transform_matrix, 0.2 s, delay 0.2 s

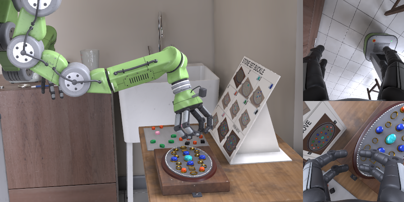R 461 -454 74, 11 -41 -90, -96 -27 1, 21, tips 18 -19 131, 18 18 131, -18 19 130, -18 -19 130. L 277 426 87, 0 0 -100, 0 -100 0, 126, tips 18 74 147, 18 -74 147, -18 -74 147, -18 74 147. Base. Camera -367 -1688 541, 46 86 -23, 87 -48 -4
right matrix: 0.247 -0.963 0.106 0.461 -0.870 -0.268 -0.413 -0.454 0.426 0.010 -0.905 0.074; gripper: 0.021; thumb: 0.018 -0.019 0.131; index: 0.018 0.018 0.131; middle: -0.018 0.019 0.130; ring: -0.018 -0.019 0.130
left matrix: 1.000 0.000 -0.002 0.277 0.000 -1.000 0.002 0.426 -0.002 -0.002 -1.000 0.087; gripper: 0.126; thumb: 0.018 0.074 0.147; index: 0.018 -0.074 0.147; middle: -0.018 -0.074 0.147; ring: -0.018 0.074 0.147
base: 0.000 0.000 0.000

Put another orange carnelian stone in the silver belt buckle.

right matrix: 0.275 -0.953 0.131 0.525 -0.862 -0.305 -0.406 -0.379 0.426 -0.001 -0.905 0.073; gripper: 0.022; index: 0.018 0.019 0.130
left matrix: 1.000 0.000 -0.001 0.278 0.000 -1.000 0.001 0.426 -0.001 -0.001 -1.000 0.087
